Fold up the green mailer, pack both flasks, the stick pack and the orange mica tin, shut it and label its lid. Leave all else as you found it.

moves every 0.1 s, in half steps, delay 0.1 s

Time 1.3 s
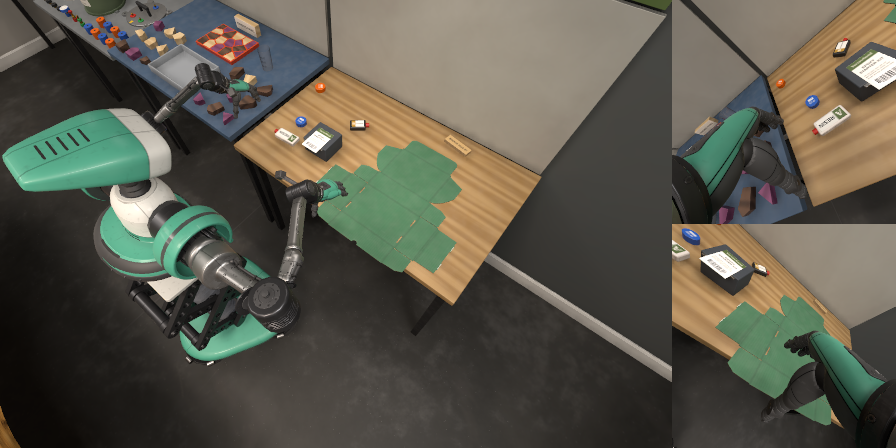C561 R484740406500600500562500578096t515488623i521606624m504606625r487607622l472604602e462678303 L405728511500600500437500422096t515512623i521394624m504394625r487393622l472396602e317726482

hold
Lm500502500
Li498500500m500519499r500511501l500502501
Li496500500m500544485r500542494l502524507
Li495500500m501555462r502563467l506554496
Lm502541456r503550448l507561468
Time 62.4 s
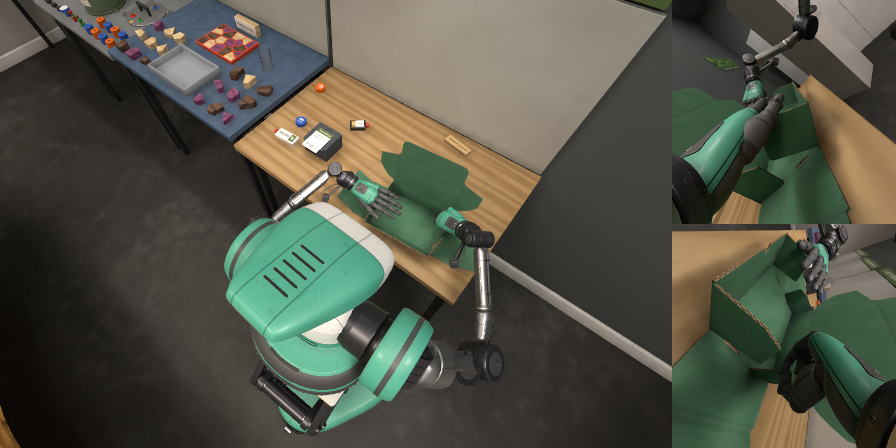C561 R588766397531585543420498560000t515541603i519551606m507544566r490542558l478541553e589745284 L531769418552585486436549560029t556396574i527357597m504347602r482356598l460378585e429754390

Rt503508496i502493495m500500497l500501498 L510512518481496513500t499500501
Rt502503499i501497499m500500497r499501498 L510512518482496514500
Rt502498502i501502502m500500497r499501498l500501498 L509514516482494514500
Rm500501500r499500500l501500500 L509516514480494515500t498500501
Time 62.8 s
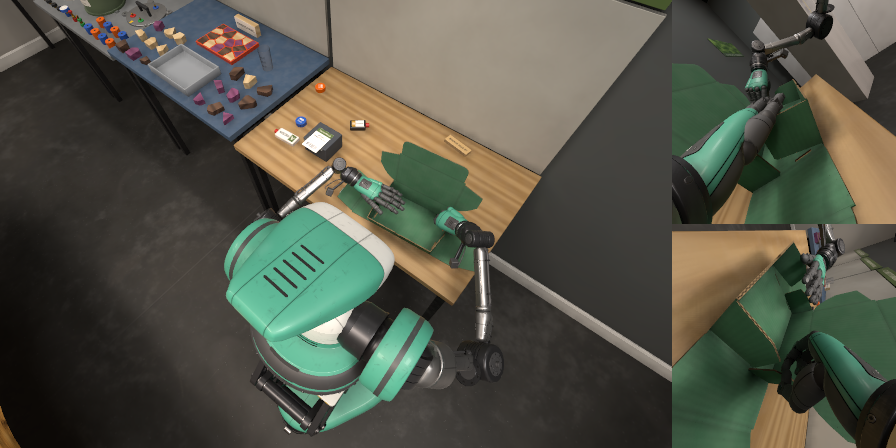C561 R588766397531585543420498560000t515541603i520551606m507545562r490543556l478542551e589745284 L532771421544587475430550551029t556396574i527357597m504347602r482356598l460378585e435752393

Rt502499501i501500500m500500503r500499502l501499502 L509518514477494514500
Rt502506497i501493495m500499504r500499503l501498503 L509522514478494516500
Rt503511494i502488491 L506520511481496513500
Rt503512494i501487491m500500499r500500499l500500499 L504514505490498508500t499500501
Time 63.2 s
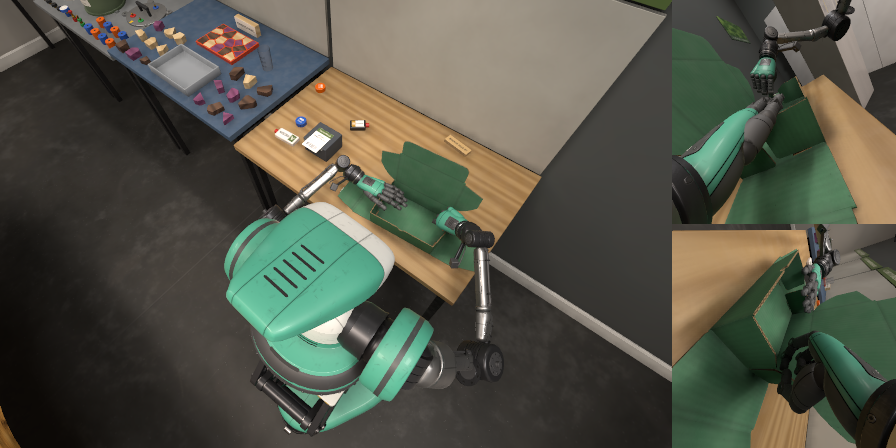C561 R588767397531585543420498560000t516541602i522551605m507544565r490542558l478541553e589745284 L533774423536586463423550540029t555396574i527357597m504347602r482356598l460378585e440751395

Rt503509496i500491495m500500497r500501497
Rt504505498i502495498l500501498 L500504500500500500500
Rt503500501i501500501m500500497r500501498l500501498 Lt500500501
R504492499t502498502i500502502m500501499r500501499 L500506500
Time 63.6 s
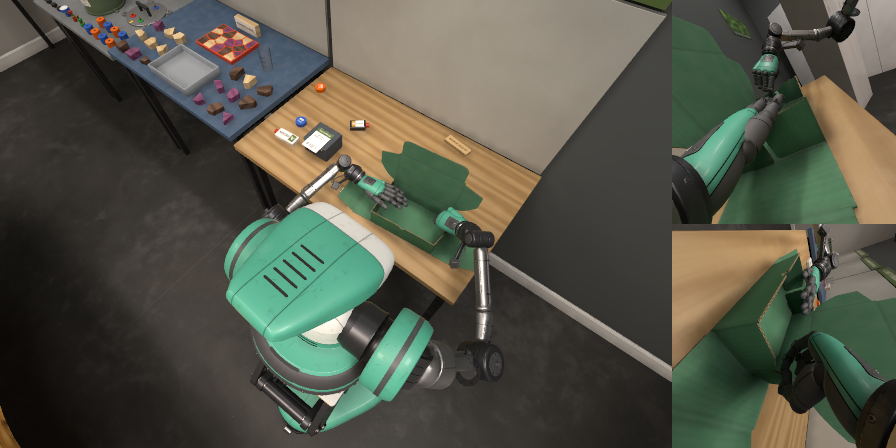C561 R588766397531585543420498560000t515541603i523550605m507544562r490543556l478542551e589745284 L533774423535586462423549539029t555396575i527357597m504347602r482356598l460378585e441751395

R506456485497502503500i498503502m500501502r500500501l501500501 L504512499
R515426468493506511500t501501500i499499499m500500503r500499502l501499502 L505514496t497499500l501499500
R533428441485510520500t502505497i501495496m500499503r500499503l501499503 L501514496t495498500
R550446422481512525500t502511493i502490492 Lt497499500
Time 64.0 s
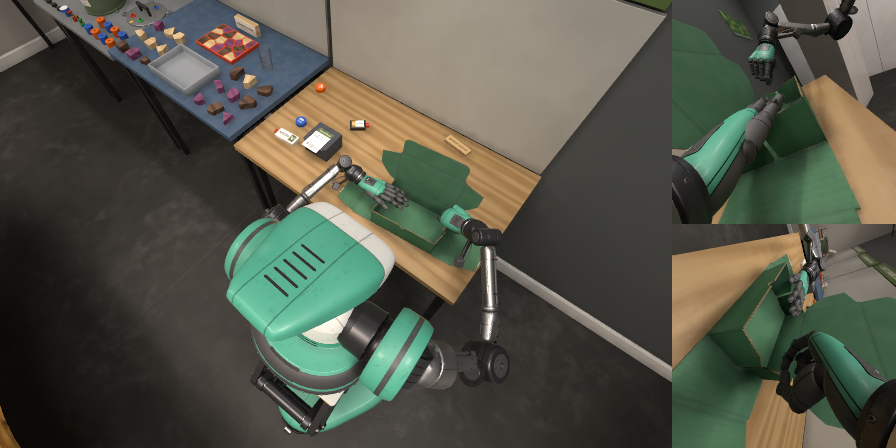C561 R591755390527589538423496564000t517541604i521552606m507544564r490542557l478541552e592740282 L534775423536586463423550540028t553395574i527357597m504347602r482356598l461376584e441751395

R558454414479514526500t503512492i502489492m500500499r500500499l500501500 Lt500501501l500502502
R552462426480512523500t502507496i501493496m500500497r500501498l500501498 Lt501501501l500503503
R529478459488508514500t502502499i502497499 Lt504502501l499502502
Rt501497501i501502501m500501497r500501498l500501498 Lt505502501l499500500
